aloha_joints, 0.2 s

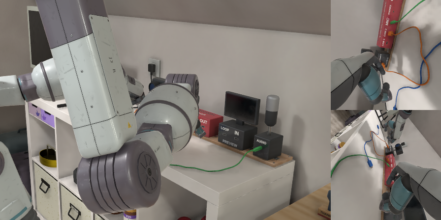R joints 7 24 -18 117 18 -48 -42, 581 -152 80, 55 -23 -80, 51 85 11, 18, tips 24 32 133, 26 85 136, 9 54 93. L joints 17 21 -23 110 -16 -69 -8, 633 247 81, 24 62 -75, -91 41 5, 17, tips 24 -32 134, 25 -85 135, 9 -54 93. Torso joints 545. Camera -396 -849 493, 73 63 -28, 66 -75 3
[0.299, 0.367, -0.405, 1.913, -0.274, -1.212, -0.147, 0.15, 0.024, -0.032, 0.134, 0.025, -0.085, 0.135, 0.009, -0.054, 0.093, 0.124, 0.418, -0.320, 2.042, 0.312, -0.843, -0.727, 0.15, 0.024, 0.032, 0.133, 0.026, 0.085, 0.136, 0.009, 0.054, 0.093, 0.545]

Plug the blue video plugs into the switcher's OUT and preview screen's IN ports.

[0.275, 0.345, -0.334, 1.898, -0.351, -1.242, -0.055, 0.15, 0.024, -0.032, 0.134, 0.025, -0.085, 0.135, 0.009, -0.055, 0.092, 0.118, 0.336, -0.336, 2.048, 0.199, -0.890, -0.694, 0.15, 0.024, 0.032, 0.133, 0.026, 0.085, 0.136, 0.009, 0.054, 0.092, 0.544]
